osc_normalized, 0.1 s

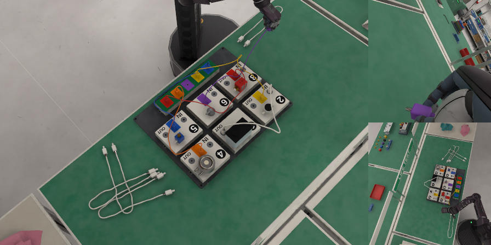R 303 -476 194, -7 -20 -98, 94 -34 0, 5, tips 13 27 104, 13 51 105, 6 38 52, -8 35 47, -18 35 43. Base. Camera 164 -1562 1486, -11 43 -90, 99 13 -5

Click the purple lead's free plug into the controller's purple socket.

[0.007, 0.005, 0.000, -0.003, 0.003, 0.000, 1.00, 0.000, 0.000, 0.000, 0.000, 0.000, 0.000, 0.000, 0.000, 0.000, 0.000, 0.000, 0.000, 0.000, 0.000, 0.000, -0.033, -0.059, -0.036]
